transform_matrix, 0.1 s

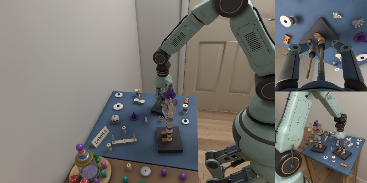R 413 -73 889, -1 -1 -100, 100 2 -1, 31, tips 0 -23 147, 20 12 147, -20 12 147. Base. Camera 303 760 1549, 23 -78 -59, -97 -23 -8
matrix: -0.021 1.000 -0.005 0.413 1.000 0.021 -0.009 -0.073 -0.009 -0.005 -1.000 0.889; gripper: 0.031; thumb: 0.000 -0.023 0.147; index: 0.020 0.012 0.147; middle: -0.020 0.012 0.147
base: 0.000 0.000 0.000

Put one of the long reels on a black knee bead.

matrix: -0.021 1.000 -0.005 0.413 1.000 0.021 -0.009 -0.073 -0.009 -0.005 -1.000 0.896; thumb: 0.000 -0.024 0.147; middle: -0.019 0.011 0.147
